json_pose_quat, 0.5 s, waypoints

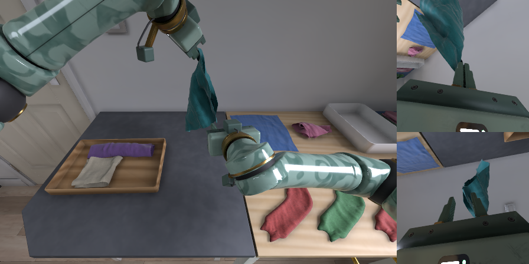R 539 -66 208, 92 12 -36, -13 99 -2, 38. L 638 13 377, 67 -29 -68, 67 63 39, 2. Base. Head 0 42. Camera 192 0 501, 74 0 -67, 0 -100 0
{"right": {"position": [0.539, -0.066, 0.208], "rotation": [0.564, -0.062, 0.823, 0.028], "gripper": 0.038}, "left": {"position": [0.638, 0.013, 0.377], "rotation": [0.396, 0.429, 0.811, 0.031], "gripper": 0.002}, "base": [0.000, 0.000, 0.000], "head": [-0.002, 0.733]}

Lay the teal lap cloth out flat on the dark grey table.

{"right": {"position": [0.604, -0.059, 0.189], "rotation": [0.564, -0.062, 0.823, 0.029], "gripper": 0.034}, "left": {"position": [0.638, 0.014, 0.377], "gripper": 0.005}}
